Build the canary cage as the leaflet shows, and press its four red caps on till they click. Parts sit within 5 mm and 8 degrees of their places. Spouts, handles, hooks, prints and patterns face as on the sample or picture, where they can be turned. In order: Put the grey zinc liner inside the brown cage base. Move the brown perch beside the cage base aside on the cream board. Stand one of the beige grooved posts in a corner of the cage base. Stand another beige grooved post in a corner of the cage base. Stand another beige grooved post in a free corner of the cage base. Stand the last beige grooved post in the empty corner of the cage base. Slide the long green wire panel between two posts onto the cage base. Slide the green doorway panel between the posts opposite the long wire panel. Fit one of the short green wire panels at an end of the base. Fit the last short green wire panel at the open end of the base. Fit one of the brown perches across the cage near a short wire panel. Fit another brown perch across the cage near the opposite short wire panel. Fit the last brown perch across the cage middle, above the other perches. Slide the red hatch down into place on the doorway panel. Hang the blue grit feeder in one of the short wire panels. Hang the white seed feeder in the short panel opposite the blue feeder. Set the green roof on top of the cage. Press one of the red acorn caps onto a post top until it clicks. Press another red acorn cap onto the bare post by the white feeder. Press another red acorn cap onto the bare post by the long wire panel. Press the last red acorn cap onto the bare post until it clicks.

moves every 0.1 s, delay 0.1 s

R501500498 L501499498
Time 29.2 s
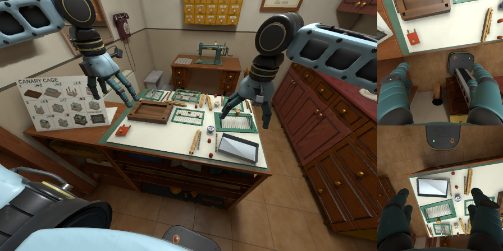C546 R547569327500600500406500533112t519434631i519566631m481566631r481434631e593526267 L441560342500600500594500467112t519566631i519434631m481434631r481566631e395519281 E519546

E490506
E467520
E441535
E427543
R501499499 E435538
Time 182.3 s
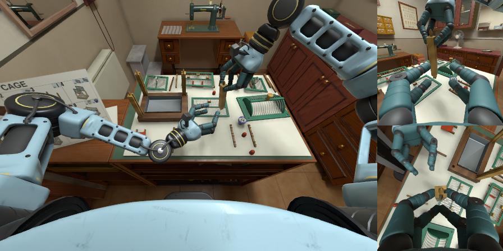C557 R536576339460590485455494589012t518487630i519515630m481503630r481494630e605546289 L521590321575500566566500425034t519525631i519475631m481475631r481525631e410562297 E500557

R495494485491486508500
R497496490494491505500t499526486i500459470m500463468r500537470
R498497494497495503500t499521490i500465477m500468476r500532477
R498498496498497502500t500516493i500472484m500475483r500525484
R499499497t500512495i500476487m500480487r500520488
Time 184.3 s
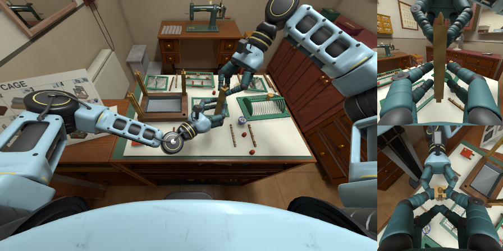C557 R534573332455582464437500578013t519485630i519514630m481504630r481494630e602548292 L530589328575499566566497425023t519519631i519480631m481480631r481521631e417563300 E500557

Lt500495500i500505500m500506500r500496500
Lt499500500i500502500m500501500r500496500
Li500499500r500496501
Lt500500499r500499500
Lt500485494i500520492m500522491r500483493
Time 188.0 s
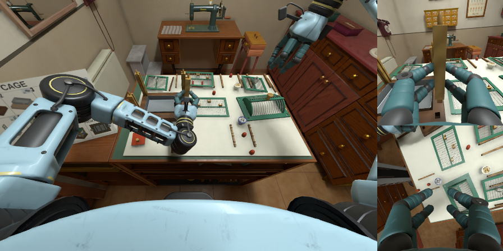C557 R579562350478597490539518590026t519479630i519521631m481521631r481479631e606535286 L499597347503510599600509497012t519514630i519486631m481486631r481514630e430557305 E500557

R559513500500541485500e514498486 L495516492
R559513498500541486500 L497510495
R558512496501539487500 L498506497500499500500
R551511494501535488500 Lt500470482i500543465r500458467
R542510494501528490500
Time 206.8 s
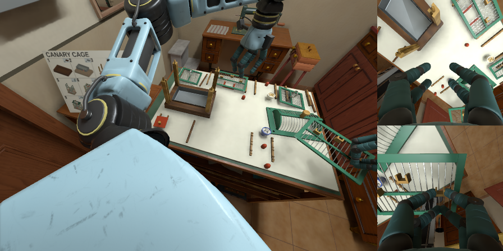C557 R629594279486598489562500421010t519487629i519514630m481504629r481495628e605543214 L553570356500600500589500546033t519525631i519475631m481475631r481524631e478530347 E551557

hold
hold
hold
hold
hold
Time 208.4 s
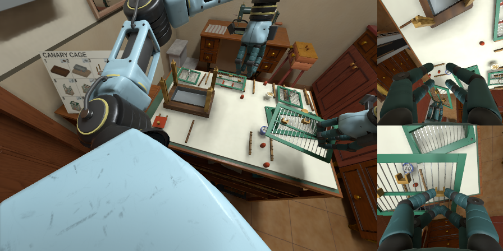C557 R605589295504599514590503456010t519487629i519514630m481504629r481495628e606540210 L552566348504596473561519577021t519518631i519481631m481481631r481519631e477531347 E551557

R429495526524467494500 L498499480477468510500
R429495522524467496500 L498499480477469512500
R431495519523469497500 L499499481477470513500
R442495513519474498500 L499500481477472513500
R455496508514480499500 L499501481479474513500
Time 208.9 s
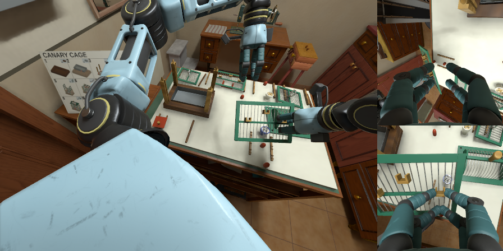C557 R578588306500590544600501500010t519487629i519514630m481504629r481495628e607543210 L552566341510584447519550584021t519519631i519482631m481481631r481519631e474534348 E551557

R470497504510486500500e500505501 L500503482483480511500
R480498502507491501500 L501505483487485509500
R489499501 L501505486491490506500
R494499500502497500500 L501505489494494504500
hold
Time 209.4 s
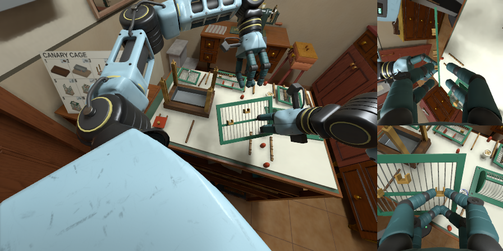C557 R565587309491583556598498519010t519487629i519514630m481504629r481495628e607545211 L552568334515573433489569572021t519519631i519482631m481481631r481519631e471538349 E551557

L500501496498498501500
L500500497
R500499498500500501500t500528484i500456464m500462466r500539466
hold
hold
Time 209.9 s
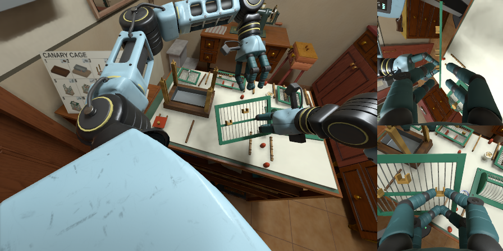C557 R565587310490582556598498520010t519487630i519514630m481504629r481495629e606545211 L552569332515570431485571569021t519519631i519482631m481481631r481519631e470538349 E551557

hold
hold
hold
L500505494
L501510489
L502514485e498502500
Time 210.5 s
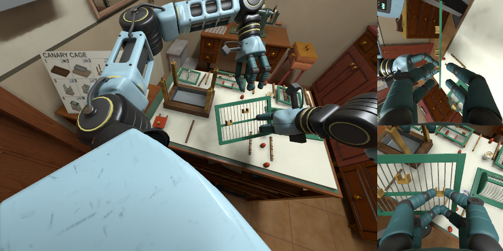C557 R565587309490582556598499520010t519487630i519514630m481505629r481496629e607545211 L552569332515570431485571569021t519519631i519482631m481481631r481519631e470539349 E551557

L503515484500500499500e498502500
L503514484
L502513485t500496500i500504500m500505500r500495500
L502510488
Lt500496500i500504500m500505500r500495500
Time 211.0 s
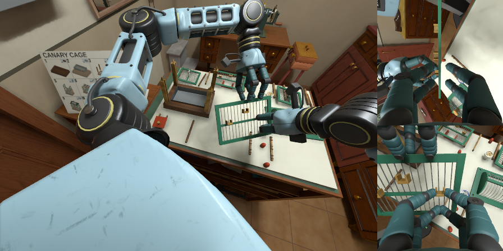C557 R565587309490582556598499520010t519487630i519514630m481505629r481496629e607545211 L553575326516570431486571569018t519517631i519483631m481483631r481517631e469540349 E551557

L501503495t500496500i500504500m500505500r500495500
Lt500496500i500504500m500505500r500495500
Lt500496500i500504500m500505500r500495500
Lt500496500i500504500m500505500r500495500
Lt500496500i500504500m500505500r500495500
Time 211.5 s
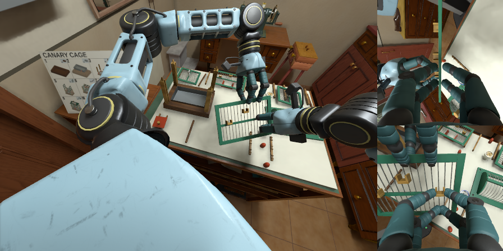C557 R565587309490582556598499520010t519487630i519514630m481505629r481496629e607545211 L554576325516570431486571569006t519511631i519489631m481490631r481510631e469540350 E551557

Lt500496501i500504501m500501500r500499500
Lt499500500i500500501m500502499r500498499
Lt500489494i500518491m500520489r500480489
Lt500478485i500534475m500536474r500464474
Lt500470479i500542462m500544461r500456461
Lt500472480i500541463r500458462
Li500540464
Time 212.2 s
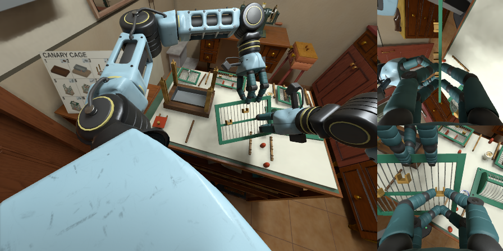C557 R565587310490582556598499520011t519487630i519513630m481505629r481496629e606545211 L554576325516570431486571569000t519507629i519493630m481493631r481507631e469540350 E551557

hold
Lt500473481
Rt500522489i500463475m500469477r500532476
R500499498t500508497i500486494m500488494r500512494
R500497497t500499500i500501500m500501500r500499500
R500494495t500497500i500503500m500503500r500497500
R501489492t500496500i500505500m500505500r500495500
R502483487t500494500i500506500m500510501r500489501
R502477483t500496500i500504500m500511501r500489501
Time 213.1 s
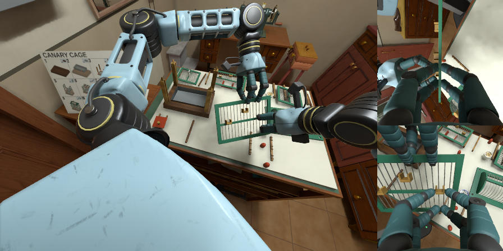C557 R565585308490582556598499520019t519483630i519518630m481509629r481491629e607545210 L554576325516570431486571569000t519507629i519493630m481493631r481507630e469540350 E551557

R503472479t500498500m500509501r500491501
R503470478t500500501m500506501r500495501
R502478483r500497501
R501487490
hold
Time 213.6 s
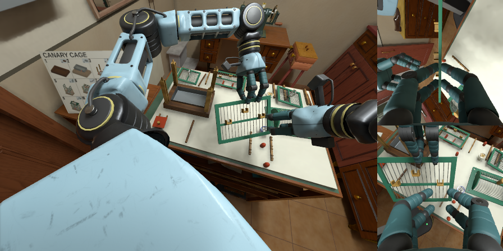C557 R566575302490582556598498520025t519479631i519521631m481519631r481481631e608541205 L554576325516570431486571569000t519507629i519493630m481493631r481507630e469540350 E551557

Ri500500501r500499500
hold
hold
R510493490e502497488 L499480498
R522487480e504496474 L499460498502501500500
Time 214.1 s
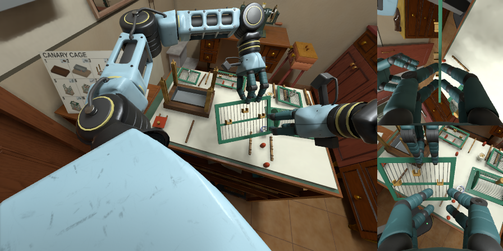C557 R566574301490582556598499520025t519480631i519521631m481520631r481480631e608541204 L554576325516570431486571569000t519507629i519493630m481493631r481507630e469540350 E551557

R539484465498502500500 L500437498507503499500
R551486453495505502500 L500422498512505498500e515467492
R561489446491509504500 L496417504518508497500e517460488
R565493443487512505500 L489421515522511497500t500473482i500540463r500458463e517457485
R567495442484515505500 L476441534525513498500
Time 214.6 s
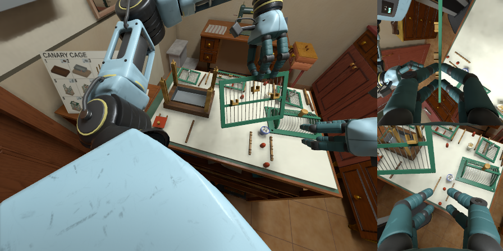C557 R584570286491585552599502514025t519480631i519521631m481520631r481480631e610540189 L553551327514579440492561579000t519507629i519493630m481493631r481507630e472531348 E551557

R567496442483516505500 L464463553526514498500
R567497442482518505500 L456482566526515499500
R567498443481519504500 L452493573526515500500e484488496
R567499442481520503500 L451498575525515502500e480482492
R567500441481520503500 L450499575524514503500e480481491
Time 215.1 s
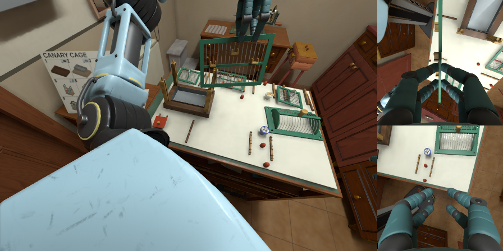C557 R610569264494594533599510490025t519480631i519521631m481520631r481480631e608541173 L540539349508595468510531595000t519507629i519493630m481493631r481507631e471522345 E551557

R568501441481520502500 L450499575522513503500e483485493
R568501441481520501500 L450500574520512504500e487492495
R568502441482520499500 L454507570516510503500e490500500
R567502442483519498500 L459516562512507503500e492506503
R565503443486516498500 L470522545
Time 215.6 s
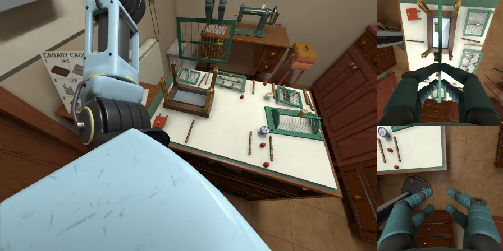C557 R637569241497599511592507463025t519480631i519521631m481520631r481480631e607540170 L521540379502600493525507597000t519507629i519493630m481493631r481507631e464517342 E551557

R561502446489512498500 L481525527504502502500
R553502452e501494506 L490522513
R542502460 L495516505
R527501473 L497510501
hold
